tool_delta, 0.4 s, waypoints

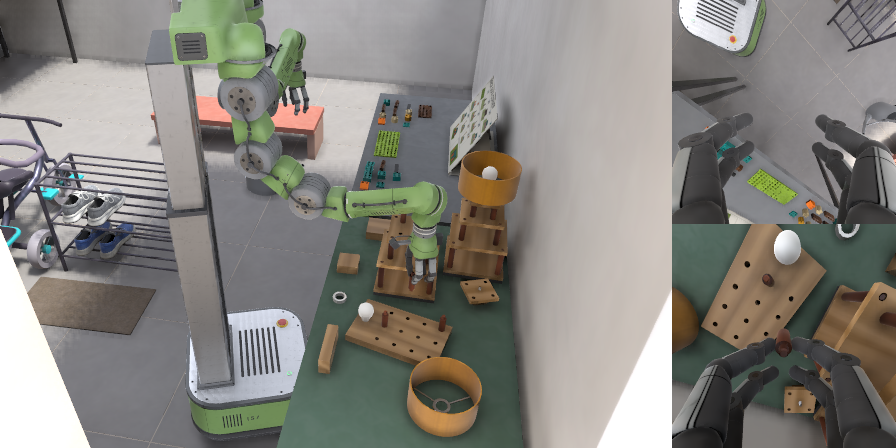R 238 1058 1208, 1 100 0, -21 0 98, 15, tips 18 -15 147, 18 16 147, -18 13 146, -18 -14 146. L -148 963 2071, 0 100 0, -53 0 85, 69, tips 18 43 147, 18 -43 147, -18 -43 146, -18 43 147. Base. Camera 1228, 1 59 81, 100 -1 0

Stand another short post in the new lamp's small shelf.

R468572423500501500485t500505498i500493497m500497498r500503498 L500500500500500500501i500500499m500500500r500499499 B500500500
